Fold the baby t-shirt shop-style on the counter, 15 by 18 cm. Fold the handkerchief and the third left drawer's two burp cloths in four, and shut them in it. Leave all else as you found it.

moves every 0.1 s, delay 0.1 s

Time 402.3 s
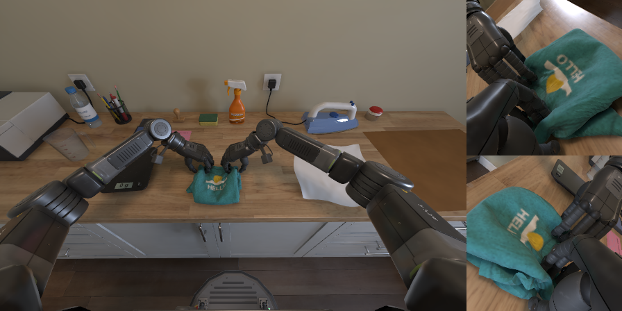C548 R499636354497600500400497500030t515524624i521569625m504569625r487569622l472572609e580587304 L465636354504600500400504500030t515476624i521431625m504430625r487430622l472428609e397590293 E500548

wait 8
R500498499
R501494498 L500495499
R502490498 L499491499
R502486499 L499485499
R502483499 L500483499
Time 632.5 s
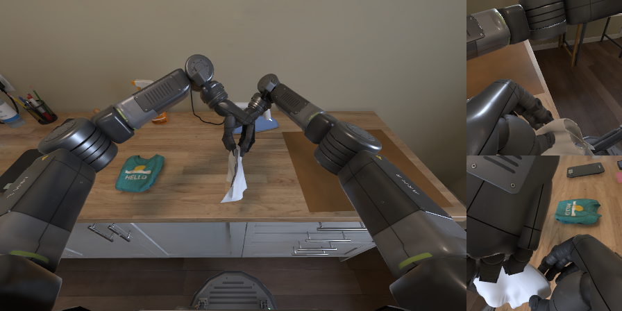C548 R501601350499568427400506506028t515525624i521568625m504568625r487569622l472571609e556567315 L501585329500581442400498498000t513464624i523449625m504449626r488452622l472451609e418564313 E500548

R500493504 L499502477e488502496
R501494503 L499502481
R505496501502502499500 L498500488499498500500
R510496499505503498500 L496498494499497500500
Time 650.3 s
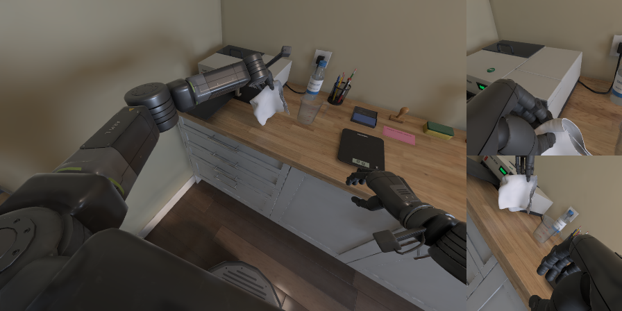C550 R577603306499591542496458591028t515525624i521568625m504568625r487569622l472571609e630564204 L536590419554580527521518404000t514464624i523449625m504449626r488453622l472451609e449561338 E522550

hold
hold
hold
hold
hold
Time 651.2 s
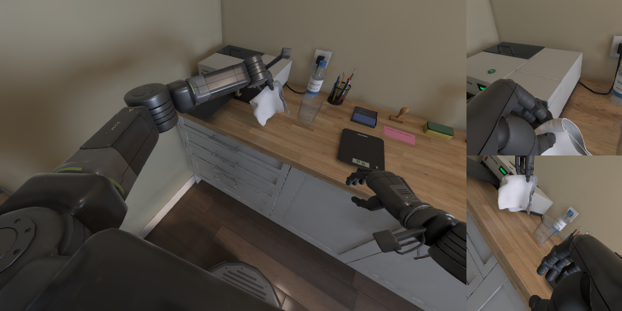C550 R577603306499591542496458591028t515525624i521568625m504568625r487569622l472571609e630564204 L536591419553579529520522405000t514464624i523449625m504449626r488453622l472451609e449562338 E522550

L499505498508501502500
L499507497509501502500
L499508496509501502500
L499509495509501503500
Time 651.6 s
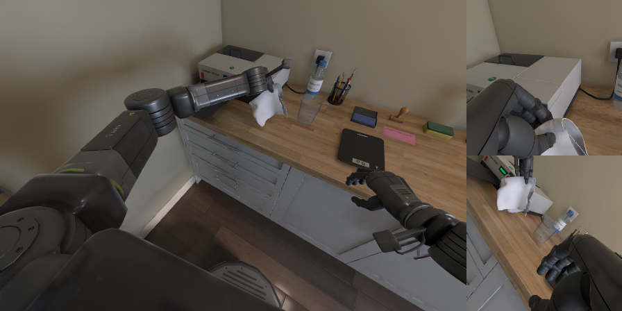C550 R577603306499591542496458591028t515525624i521568625m504568625r487569622l472571609e630564204 L536594419551577538518534408000t514464624i523449625m504449626r488453622l472451609e447565338 E522550

L499510495509501503500
L500510494509501502500
L501512491509502503500
L502514488508504504500
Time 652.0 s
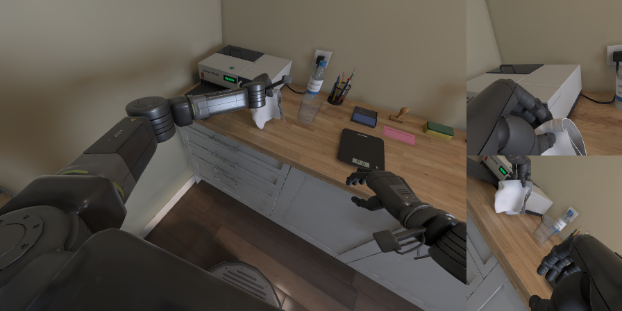C550 R577603306499591542496458591028t515525624i521568625m504568625r487569622l472571609e630564204 L537598417549574546515545412000t514464624i523449625m504449626r488453621l472451609e446570337 E522550

L503516484508504504500e495510497
L503515482507504504500
L503514479506503504500
L503512478504503504500
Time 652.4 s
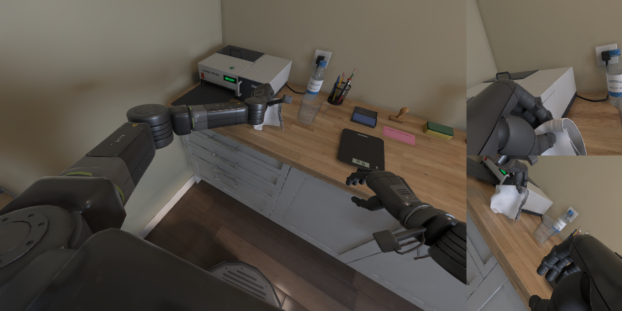C550 R577604306499591542496458591028t515525624i521568625m504568625r487569622l472571609e630564204 L538605410547572551507555417000t514464624i523449625m504449626r488453621l472451609e444574336 E522550

L504509478503503503500
L503507481502503503500
L503505484502502502500
L502503488501502502500
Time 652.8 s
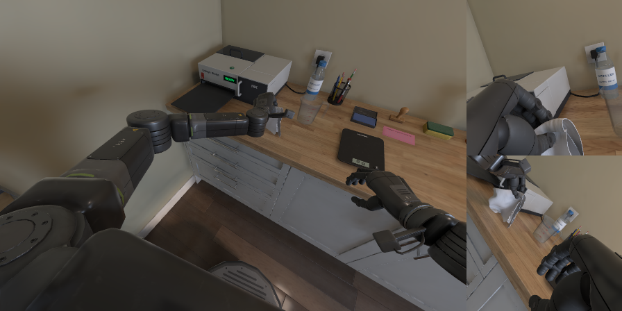C550 R577604306499591542496458591028t515525624i521568625m504568625r487569622l472571609e630564204 L540608403546572552502558418000t514464624i523449625m504449626r488453621l472451609e443577335 E522550

L501501493
hold
hold
hold
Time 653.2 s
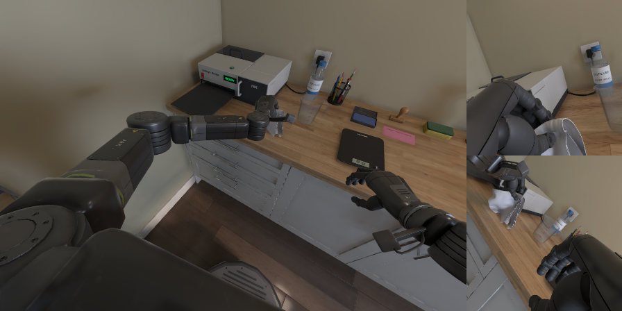C550 R577604306499591542496458591028t515525624i521568625m504568625r487569622l472571609e630564204 L540609401546573552500558418000t514464624i523449625m504449626r488453621l472451609e443577335 E522550

hold
hold
hold
hold
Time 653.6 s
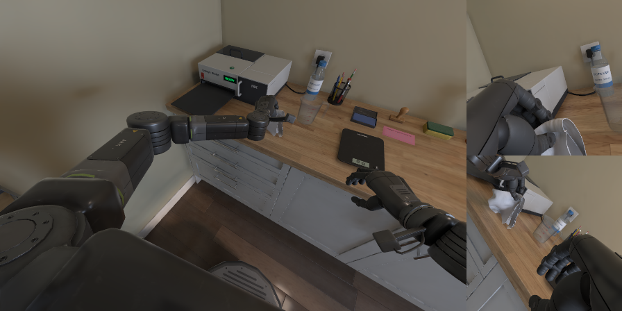C550 R577604306499591542496458591028t515525624i521568625m504568625r487569622l472571609e630564204 L540609401546573552500558418000t514464624i523449625m504449626r488453621l472451609e443577335 E522550

hold
hold
hold
hold
hold
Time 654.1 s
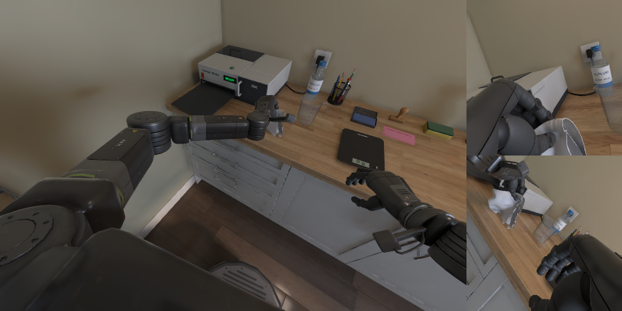C550 R577604306499591542496458591028t515525624i521568625m504568625r487569622l472571609e630564204 L540609401546573552500558418000t514464624i523449625m504449626r488453621l472451609e443577335 E522550

hold
hold
L498495500498499499500
L498490501496498498500
L498483503492497496500e501487504
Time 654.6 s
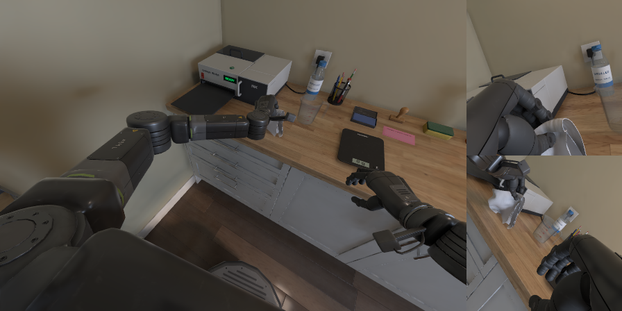C550 R577604306499591542496458591028t515525624i521568625m504568625r487569622l472571609e630564204 L540607401546573550502556417000t514464624i523449625m504449626r488453621l472451609e443576335 E522550

L498480504489496495500e501483505
L497477505487496494500
L496477504486495494500
L496477504485495494500
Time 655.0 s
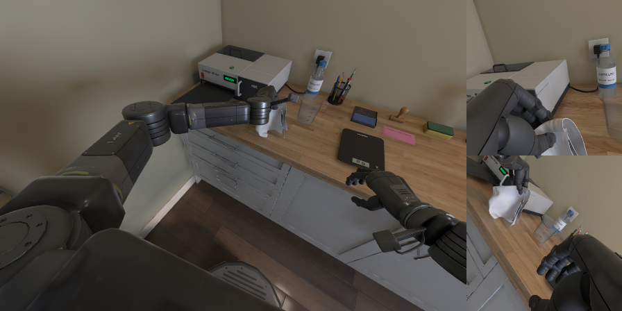C550 R577603306499591542496458591028t515525624i521568625m504568625r487569622l472571609e630564204 L540600403549577542509543410000t514464624i523449625m504449626r488453621l472451609e443571336 E522550

L496478503485495494500
L497481502485495494500
L497483501485496494500
L498486500488503496500
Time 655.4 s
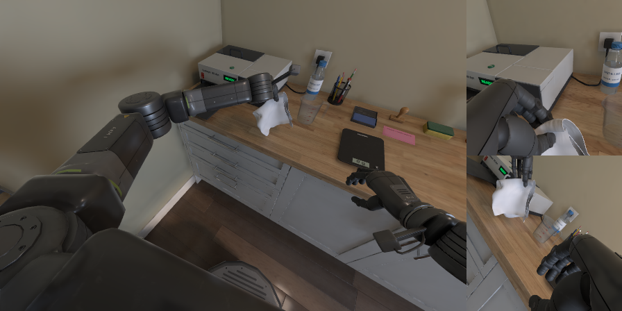C550 R577603306499591542496458591028t515525624i521568625m504568625r487569622l472571609e630564204 L539592403553580527519519404000t514464624i523449625m504449626r488453621l472451609e444565338 E522550

L496487499492510499500
L494489496495514500500e487489501
L492489493495516500500e483488500
L491489490495517500500
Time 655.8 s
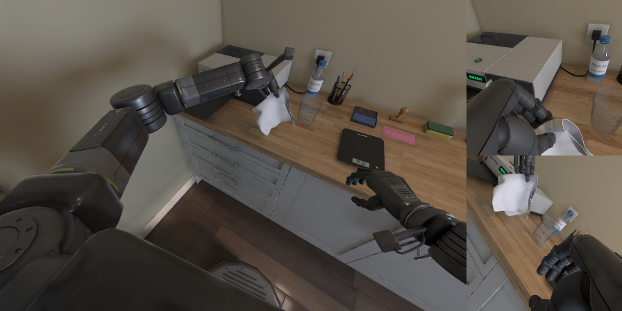C550 R577603306499591542496458591028t515525624i521568625m504568625r487569622l472571609e630564204 L538588401557582509503509400000t514464624i523449625m504449626r488453621l472451609e440561338 E522550

L490490488496517501500
L491491485496516500500
L491492484495516500500
L490494484495516501500
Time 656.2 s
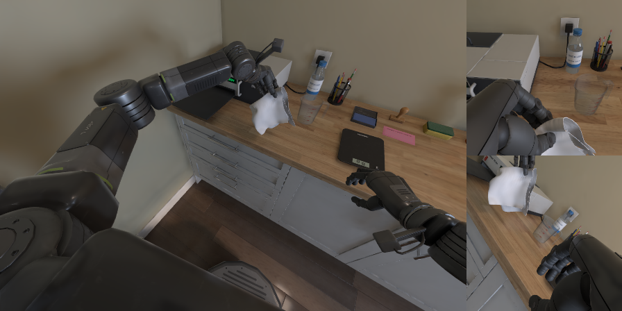C550 R577603306499591542496458591028t515525624i521568625m504568625r487569622l472571609e630564204 L535585395557582491480503402000t514464624i523449625m504449626r488453621l472451609e433559337 E522550

L490495485496517501500
L490497485496517500500
L491499485497517500500
L492498485499517500500
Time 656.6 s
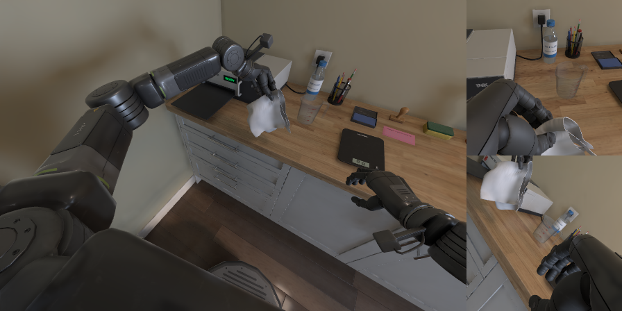C550 R577603306499591542496458591028t515525624i521568625m504568625r487569622l472571609e630564204 L531584390553581476461498408000t514463624i523449625m504449626r488453621l472451609e431559337 E522550

L492498485500517500500
L492499484500517500500
L492499484500518500500
L492499483500518500500
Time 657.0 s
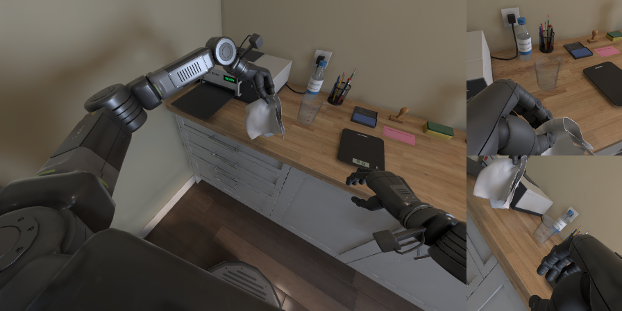C550 R577603306499591542496458591028t515525624i521568625m504568625r487569622l472571609e630564204 L528583383545581464440498420000t514463624i523449625m504449626r488453621l472451609e429561336 E522550

L492499483500518500500e501501500
L492499483500517500500
L492499482500517500500
L493499481500517500500
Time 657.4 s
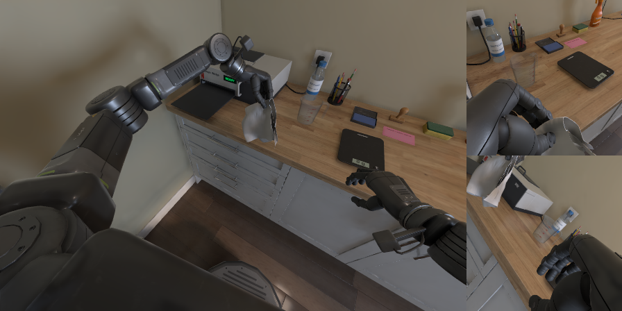C550 R577604306499591542496458591028t515525624i521568625m504568625r487569622l472571609e630564204 L524584375534582453421498439000t514463624i523449625m504449626r488453621l472451609e429563336 E522550

L493499481500517500500
L492499481500517500500
L492500480499517501500
L493499480499517501500
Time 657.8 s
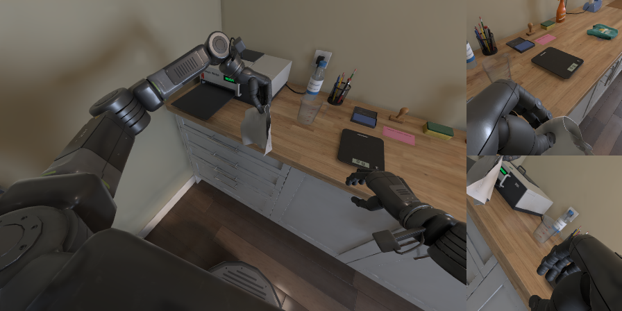C550 R577604306499591542496458591028t515525624i521568625m504568625r487569622l472571609e630564204 L521584368522581446409497459000t514463624i523449625m504449626r488453621l472451609e431564336 E522550

L493499479500517500500
L492499479500517500500
L492499478500518500500
L492498478500518500500e505499501
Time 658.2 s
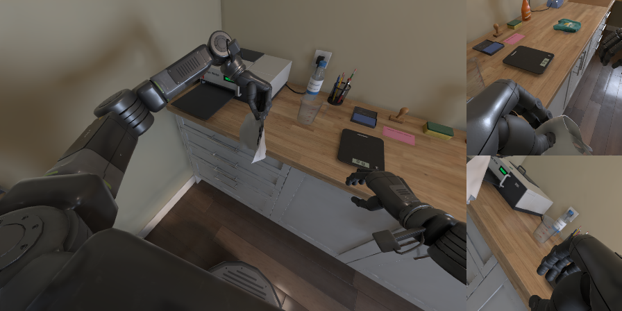C550 R577604306499591542496458591028t515525624i521568625m504568625r487569622l472571609e630564204 L518584359508582443402497482000t514463624i523449625m504449626r488453621l472451609e433565337 E522550

L493499478500517500500e504498501
L493499477500517500500
L492499476500517500500
L492499476500517500500
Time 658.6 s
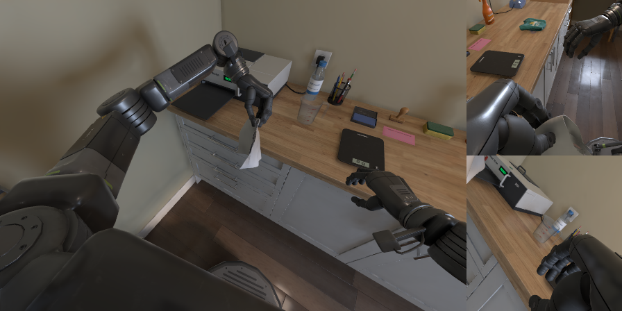C550 R577604306499591542496458591028t515525624i521568625m504568625r487569622l472571609e630564204 L515584350494582443400497506000t514463624i523449625m504449626r488453621l472451609e434564337 E522550

L492499476500517500500
L492499477500516500500
L493499479500514501500
L494499483499511500500
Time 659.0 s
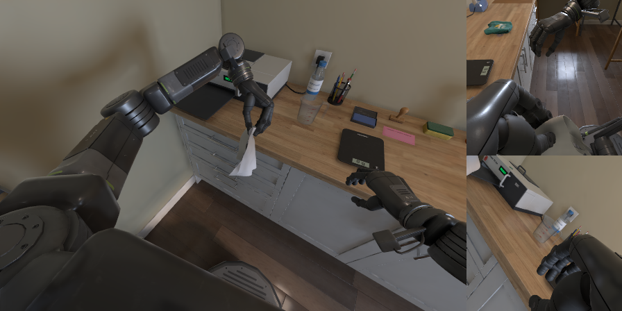C550 R577604306499591542496458591028t515525624i521568625m504568625r487569622l472571609e630564204 L511584342482582445404497528000t514463624i523449625m504449626r488453621l472451609e436565337 E522550

L496499487499508500500
L497499493500505500500
L498499497
hold
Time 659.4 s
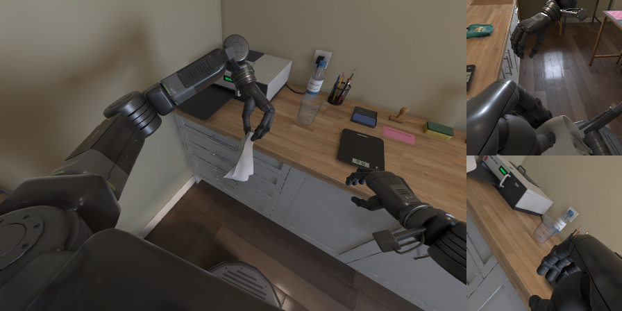C550 R577604306499591542496458591028t515525624i521568625m504568625r487569622l472571609e630564204 L510584339477582447407497536000t514463624i523449625m504449626r488453621l472451609e436566337 E522550

hold
hold
hold
hold
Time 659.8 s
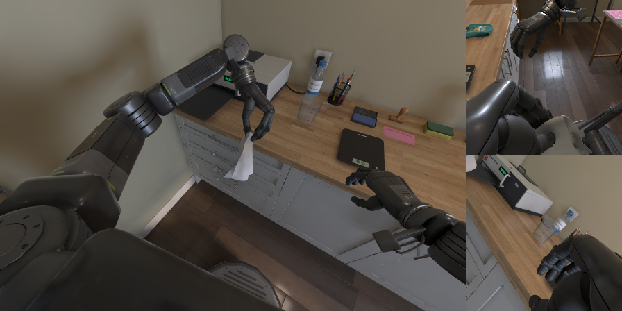C550 R577604306499591542496458591028t515525624i521568625m504568625r487569622l472571609e630564204 L510584339477582447407497536000t514463624i523449625m504449626r488453621l472451609e436566337 E522550

hold
B503504498
B510512494
B519521488
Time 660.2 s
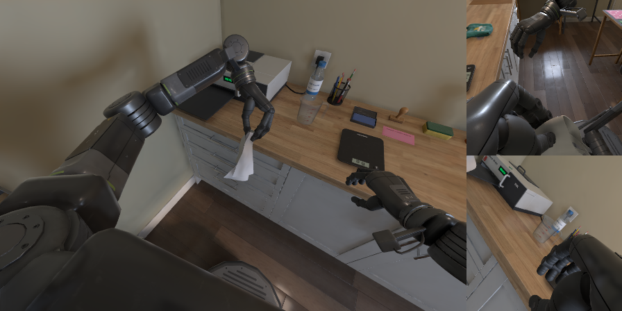C550 R577604307499591542496458591028t515525624i521568625m504568625r487569622l472571609e629564206 L510583339477582447407497535000t514463624i523449625m504449626r488453621l472451609e435566339 E522550

B527528483
B534535479
B539541476
B543545474
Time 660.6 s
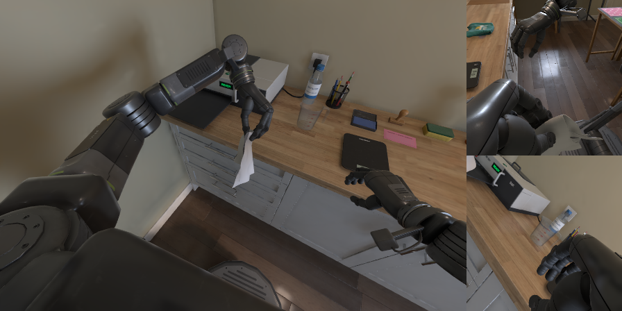C550 R577603307499591542496458591028t515525624i521568625m504568625r487569622l472571609e630564205 L510584339477582447407497535000t514463624i523449625m504449626r488453621l472451609e436566338 E522550

B544546473
B543545473
B541544474
B538540476
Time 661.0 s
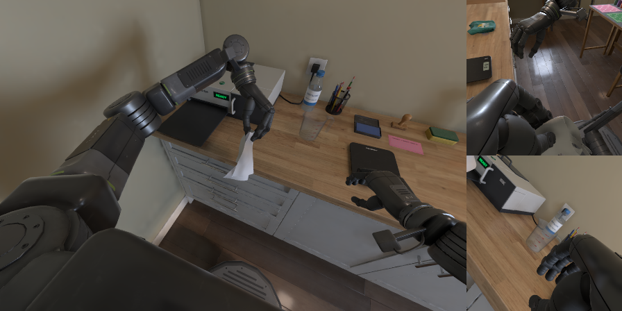C550 R577604306499591542496458591028t515525624i521568625m504568625r487569622l472571609e630564204 L510584339477581447407497535000t514463624i523449625m504449626r488453621l472451609e437566337 E522550

B532533480
B525527485
B517519490
B508509494
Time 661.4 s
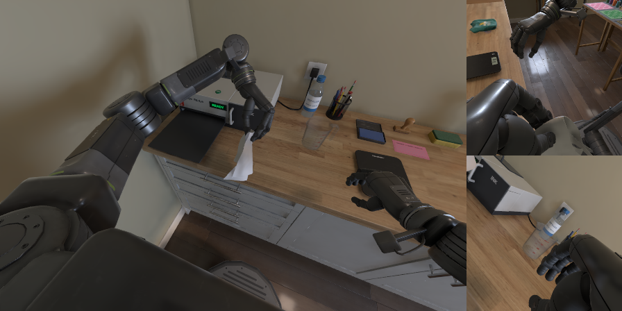C551 R577604305499591541496459591028t515525624i521568625m504568625r487569622l472571609e631564202 L510584338477581446407497535000t514463624i523449625m504449626r488453621l472451609e437566335 E522550

hold
hold
hold
hold
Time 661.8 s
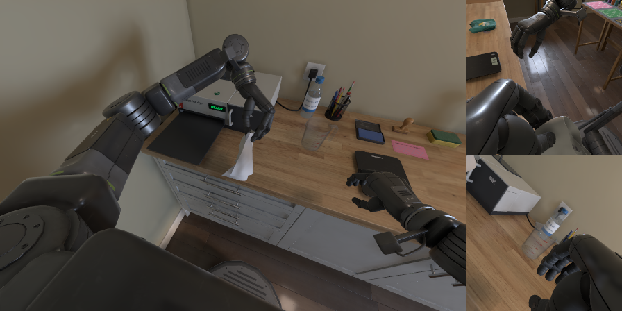C550 R577603306499591542496458591028t515525624i521568625m504568625r487569622l472571609e630564205 L510584339477582447407497535000t514463624i523449625m504449626r488453621l472451609e436566338 E522550

hold
hold
hold
hold
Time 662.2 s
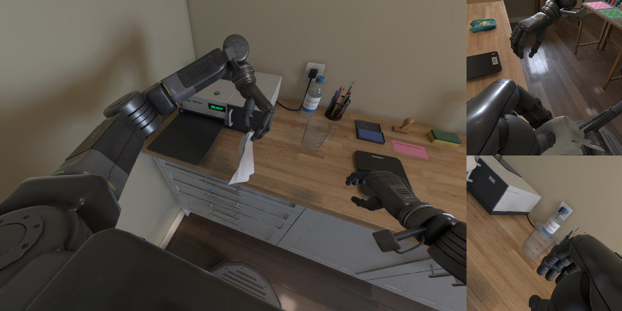C550 R577604306499591542496458591028t515525624i521568625m504568625r487569622l472571609e630564204 L510584339477581447407497535000t514463624i523449625m504449626r488453621l472451609e437566337 E522550

hold
hold
hold
hold
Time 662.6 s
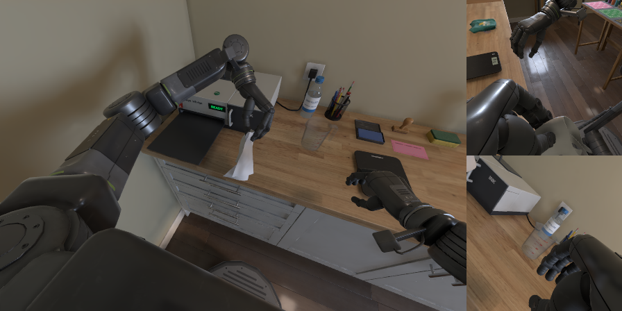C550 R577604306499591542496458591028t515525624i521568625m504568625r487569622l472571609e630564204 L510584339477582447407497535000t514463624i523449625m504449626r488453621l472451609e436566337 E522550

hold
hold
hold
hold
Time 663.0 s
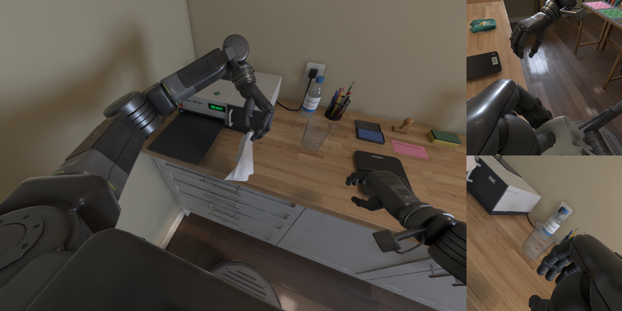C550 R577604306499591542496458591028t515525624i521568625m504568625r487569622l472571609e630564204 L510584339477581447407497535000t514463624i523449625m504449626r488453621l472451609e436566337 E522550

hold
E493500
E474500
E452500
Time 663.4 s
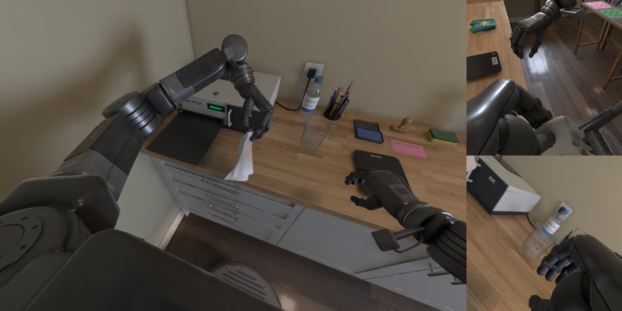C550 R575604309497591542493458591028t515525624i521568625m504568625r487569622l472571609e631564208 L507584339479581446405497532000t514463624i523449625m504449626r488453621l472451609e433566335 E520550

E443500
E455500
hold
hold
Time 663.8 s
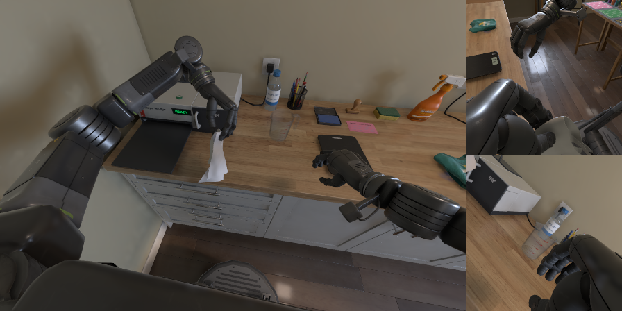C550 R558604323489591540475458587028t515525624i521568625m504568625r487569622l472571609e633564235 L485584339490581443401497513000t514463624i523449625m504449626r488453621l472451609e414566320 E509550

hold
hold
hold
hold
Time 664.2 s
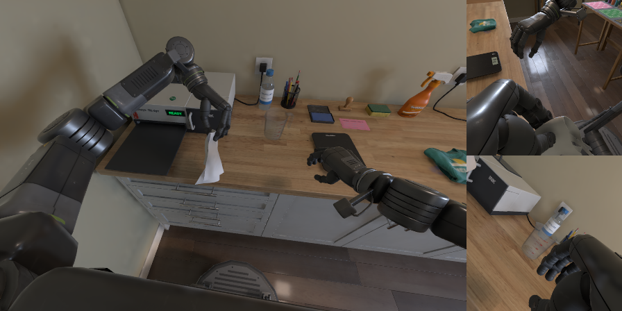C550 R557604324489591540474458587028t515525624i521568625m504568625r487569622l472571609e633564237 L484584339491581443401497512000t514463624i523449625m504449626r488453621l472451609e413566319 E508550

hold
hold
hold
hold
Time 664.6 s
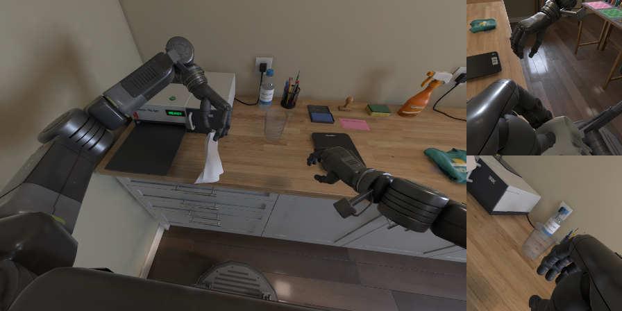C550 R557604324489591540474458587028t515525624i521568625m504568625r487569622l472571609e633564237 L484584339491581443401497512000t514463624i523449625m504449626r488453621l472451609e413566319 E508550

hold
R498497501498498500500t500496500i500504500m500504500r500504500l500504500 L500499498
R497495504496496500500t500492500i500508500m500508500r500508500l500508500 L500500496
R496493508493493499500 L501500494
R494492511491491499500 L501500494
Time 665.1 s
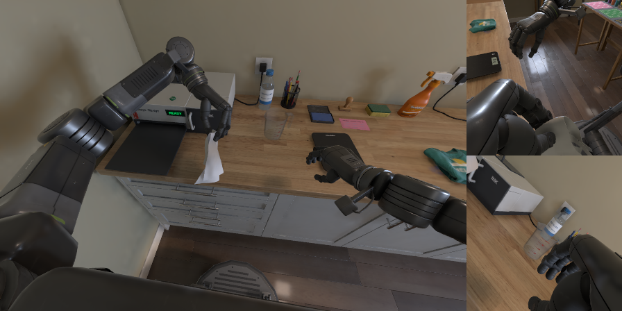C550 R556603325487592536471462588039t515520624i521574625m504574626r487574622l472576609e633563239 L484584338491582443401497512000t514463624i523449625m504449626r488453621l472451609e412566319 E508550

R492490513490489499500 L503501493
R490489514489488499500 L503501492
R489490514488488499500 L503501492
R488490513487488500500 L503501492
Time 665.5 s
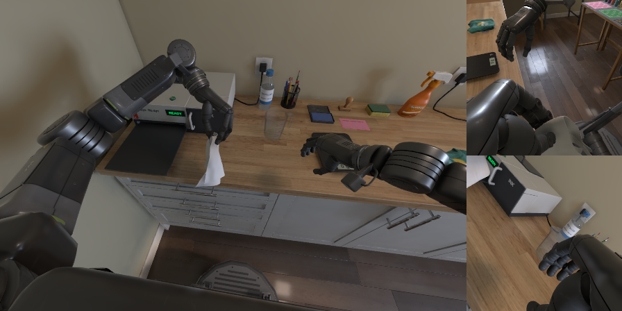C550 R553600330485597520457475587044t515517624i521576625m504576626r487577622l472578609e631562250 L486585335491581443401497512000t514463624i523449625m504449626r488453621l472451609e412567318 E508550

R487491513487488500500 L504501492
R486492513488488499500 L504501492
R485493513488487499500 L505501492
R485493513488487499500 L505501493
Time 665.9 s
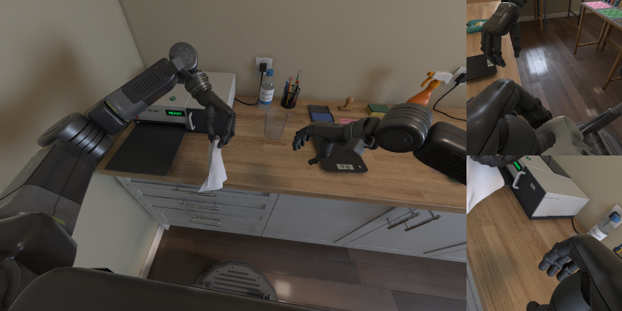C550 R549597334483599503445488582044t515517624i521576625m504576626r487577622l472579609e627561260 L487585333491582443401497512000t514463624i523449625m504449626r488453621l472451609e411568318 E508550

R484494513488488499500 L505501493
R484496513488488499500 L506500494
R483497512488488500500 L507500494
R483498512488488500500 L507500495
